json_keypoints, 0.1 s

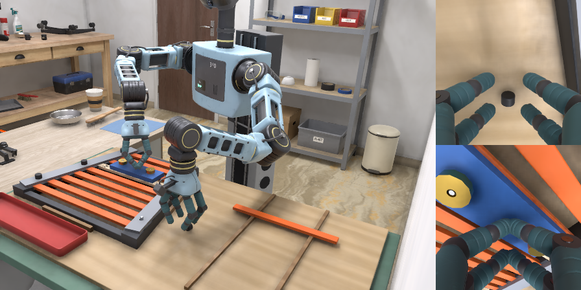R 477 168 75, 13 35 -93, -94 34 0, 0, tips 19 -2 129, 19 6 129, -19 4 130, -19 -4 130. L 493 469 57, 0 0 -100, 34 -94 0, 27, tips 19 22 131, 19 -21 131, -19 -22 131, -19 21 131. Base. Camera 903 1178 587, -54 -75 -38, -82 57 4
{"right": {"points": [462.0, 126.6, 186.6, 486.7, 164.7, 75.0, 467.9, 171.5, 75.0], "thumb": [18.8, -2.4, 128.7], "index": [18.6, 5.8, 128.8], "middle": [-18.6, 4.3, 129.7], "ring": [-18.6, -4.2, 129.7]}, "left": {"points": [493.2, 468.9, 177.2, 501.1, 447.4, 57.1, 485.2, 491.2, 57.3], "thumb": [18.5, 21.8, 131.1], "index": [18.6, -21.1, 130.8], "middle": [-18.6, -21.6, 131.1], "ring": [-18.6, 21.4, 130.6]}, "base": [0.0, 0.0, 0.000]}

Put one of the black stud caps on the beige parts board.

{"right": {"points": [463.1, 126.6, 175.5, 488.3, 165.2, 64.2, 469.1, 172.1, 64.2], "thumb": [19.2, 33.1, 97.0], "index": [18.6, -41.2, 75.8], "middle": [-18.6, -41.4, 74.2], "ring": [-18.6, 41.4, 74.2]}, "left": {"points": [492.5, 468.6, 163.2, 499.5, 446.8, 43.1, 485.1, 491.0, 43.3], "index": [18.6, -21.2, 130.7], "middle": [-18.6, -21.4, 131.1], "ring": [-18.6, 21.7, 130.7]}, "base": [0.0, -0.1, 0.000]}
